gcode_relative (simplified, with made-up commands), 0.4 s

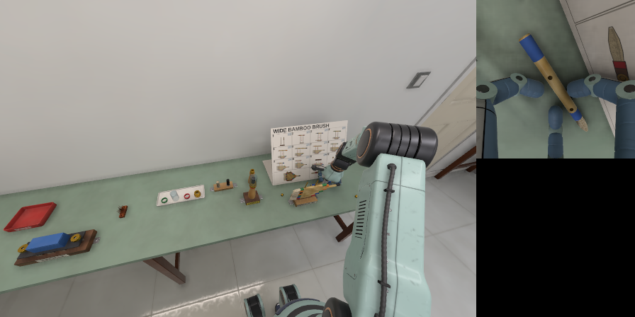R 452 -368 2, 8 0 -100, 51 -86 5, 30, tips 0 -23 132, 20 12 133, -20 11 133. Base. Camera 54 192 698, 70 -16 -70, -22 -98 0

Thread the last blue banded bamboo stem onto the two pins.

G91 G1 X-0.6 Y0.2 Z-1.1 A0.0 B0.0 C0.0 S20.6
M100 (thumb) 0.0 6.9 0.0
M100 (index) -4.0 -3.1 -0.1
M100 (middle) 4.2 -2.1 -0.1
